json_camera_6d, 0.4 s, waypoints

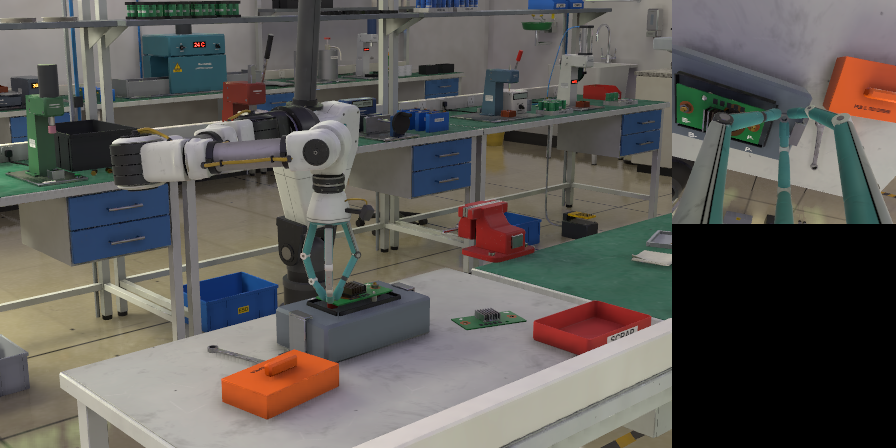R -11 135 1784, 1 97 24, -88 12 -46, 9, tips 0 -11 199, 10 6 199, -9 6 199. Base. Camera 671, -1 -97 -23
{"arm": {"position": [-0.011, 0.135, 1.784], "rotation": [0.477, 0.204, -0.855, -0.879, 0.125, -0.461], "gripper": 0.009, "thumb": [0.000, -0.011, 0.199], "index": [0.010, 0.006, 0.199], "middle": [-0.009, 0.006, 0.199]}, "base": [0.000, 0.000, 0.000]}

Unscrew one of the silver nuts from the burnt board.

{"arm": {"position": [-0.012, 0.167, 1.776], "rotation": [0.182, 0.233, -0.955, -0.983, 0.057, -0.173], "gripper": 0.000, "thumb": [0.000, -0.005, 0.197], "index": [0.003, 0.003, 0.197], "middle": [-0.004, 0.002, 0.197]}, "base": [0.000, 0.000, 0.000]}
